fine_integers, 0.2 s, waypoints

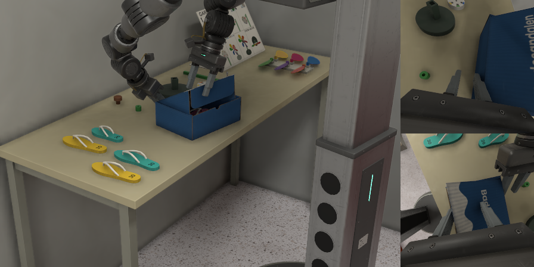R 410 72 141, 9 34 -94, 99 2 10, 60. L 558 100 63, 0 -65 -76, -100 -1 0, 29. Base. Camera -846 1301 802, 65 -64 -42, -70 -71 1
40972,7157,14100,-20350,-21104,-4601,5987,55764,10031,6269,18261,-18004,6655,2932,0,0,0

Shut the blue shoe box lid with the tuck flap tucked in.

40628,7167,13382,-20447,-21352,-4991,5871,55302,10157,6203,18288,-17964,6642,3023,0,0,-6
